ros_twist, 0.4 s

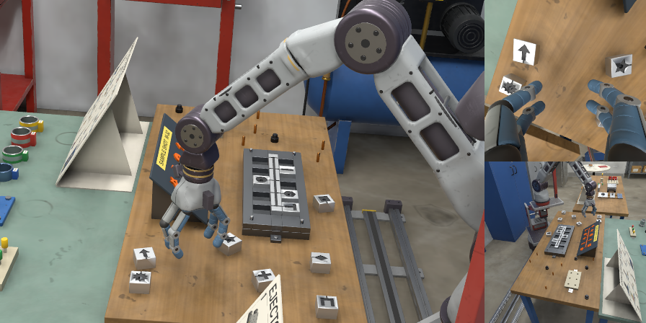R 790 291 74, 0 -1 -100, -9 -100 0, 70, tips 19 -43 147, 18 43 147, -18 43 147, -18 -42 147. Base. Camera -302 1106 967, 68 -57 -46, -61 -79 8

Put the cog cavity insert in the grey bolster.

twist: {linear: {x: -0.014, y: 0.246, z: -0.032}, angular: {x: 0.01, y: 0.00, z: -0.79}}
gripper: {position: 0.069}
thumb: {thumb_x: 0.000, thumb_y: 0.000, thumb_z: 0.000}
index: {index_x: 0.000, index_y: 0.000, index_z: 0.000}
middle: {middle_x: 0.000, middle_y: 0.000, middle_z: 0.000}
ring: {ring_x: 0.000, ring_y: 0.000, ring_z: 0.000}
cmd_vel: {linear: {x: 0.000, y: 0.000}, angular: {z: 0.000}}
